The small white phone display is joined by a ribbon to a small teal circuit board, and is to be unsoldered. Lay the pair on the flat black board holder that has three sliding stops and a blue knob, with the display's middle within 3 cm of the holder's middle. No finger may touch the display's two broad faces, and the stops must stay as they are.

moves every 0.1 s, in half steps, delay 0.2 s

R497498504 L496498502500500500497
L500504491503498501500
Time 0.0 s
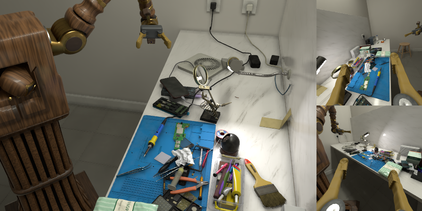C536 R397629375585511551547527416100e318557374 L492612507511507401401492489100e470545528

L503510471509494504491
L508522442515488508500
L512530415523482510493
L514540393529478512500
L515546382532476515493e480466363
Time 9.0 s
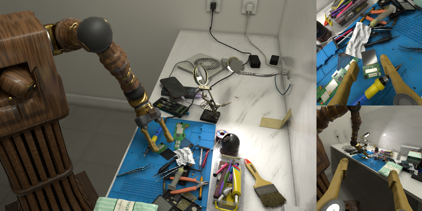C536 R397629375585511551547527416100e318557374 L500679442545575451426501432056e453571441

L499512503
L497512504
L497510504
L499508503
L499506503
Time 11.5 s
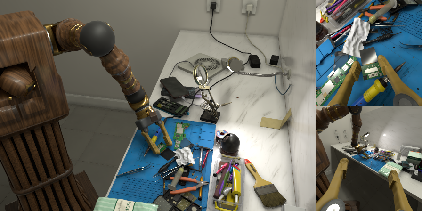C536 R397629376585511551547527416100e318557374 L500681442544576452426501433044e454572441

L494460501530500527500
L492462502530498527500
hold
hold
L497496504505500504500
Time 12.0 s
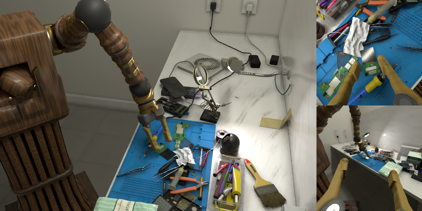C536 R397629376585511551547527416100e318557374 L499675441531589466426500432044e452557449

hold
hold
L496500502
hold
hold
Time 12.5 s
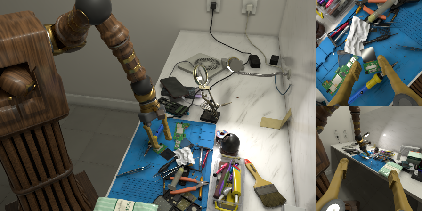C536 R397629376585511551547527416100e318557374 L499674441530590468426500432044e452555450

R497498504 L497506504495498494508
L498514501491498487500
L496524502487496480500
L498530501483496475500
L499530503483496475500
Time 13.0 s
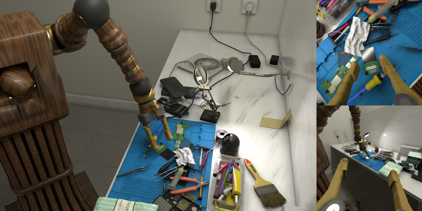C536 R397629376585511551547527416100e318557374 L499676441535587465427502431052e450559446

L500526504483496477500
L500518504488498481500
L499512503493498486500
L496508502495498491500
L495504498
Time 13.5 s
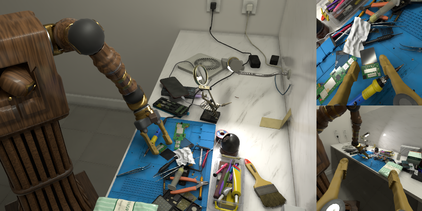C536 R397629376585511551547527416100e318557374 L499681441547578459429505429052e447572437

L493502499497500499500
L496502500496500502500
hold
hold
R499498503 L499500503498500501500
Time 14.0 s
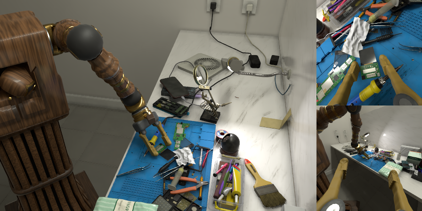C536 R397629376585511551547527416100e318557374 L499682441548577457430505429052e447574437

hold
hold
hold
hold
L498500501498500501493
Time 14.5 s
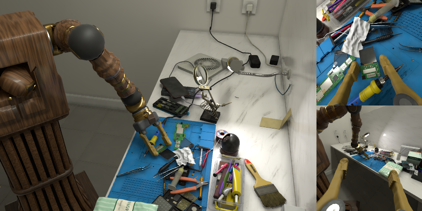C536 R397629376585511551547527416100e318557374 L499682440548576457430504429052e448574437

hold
hold
hold
L497500504
L497502504497500504500
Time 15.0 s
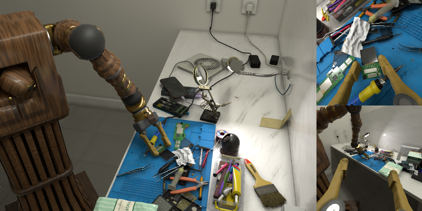C536 R397629376585511551547527416100e318557374 L499682440548576456430503429046e448574437

L497502504494500505500
hold
L497502504496500505500
hold
hold
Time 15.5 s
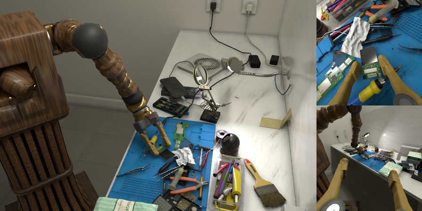C536 R397629376585511551547527416100e318557374 L499682440546576454430500429046e450574438

hold
L499506503497500504500
L499510503
L499510503496500505500
hold
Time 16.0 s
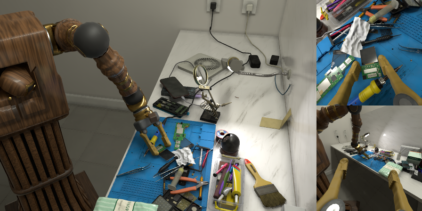C536 R397629376585511551547527416100e318557374 L499682440545576454430498429046e451573439

hold
hold
L499500503501500502500
L500492500
L504484498507500505500
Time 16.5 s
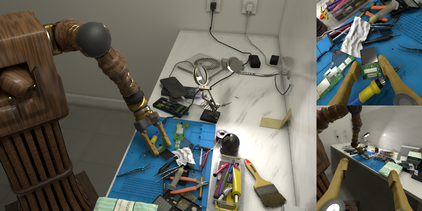C536 R397629376585511551547527416100e318557374 L499682440545576453430498429047e452573439

L504476495515502510500
L500468496524502517500
L496462497533502524500
L490460503539502527500
L486462507542500528500
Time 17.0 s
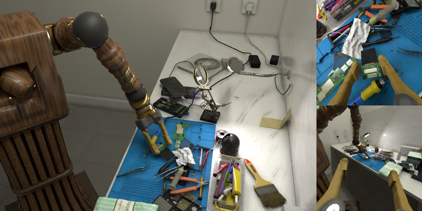C536 R397629376585511551547527416100e318557374 L499678439538584461429499429047e450564443

L478468509543498530500
L476472506542496528500
L481478494539496527500
L489486483535496529500
L499496476536498533500
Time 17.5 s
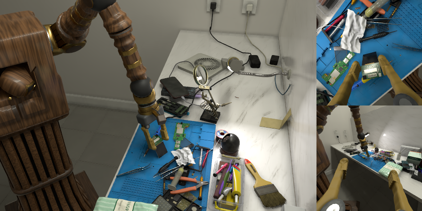C536 R397629376585511551547527416100e318557374 L496673440520597488430505429046e461547465

L508504476536498538500
L514506479534498539500
L518508482530498536500
L516508487525498530500
L512508489519500524500
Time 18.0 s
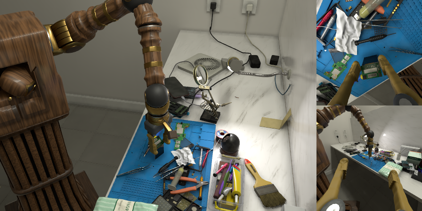C536 R397629376585511551547527416100e318557374 L498673434498599510430506429046e481562481

L506508495513500516500
hold
hold
L497502506
hold
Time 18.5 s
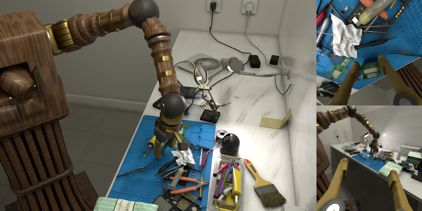C536 R397629376585511551547527416100e318557374 L500674432487597519430504429046e484569478

hold
L501502502505500502500
L504504500507500505500
L508508494508500507500
L511510492
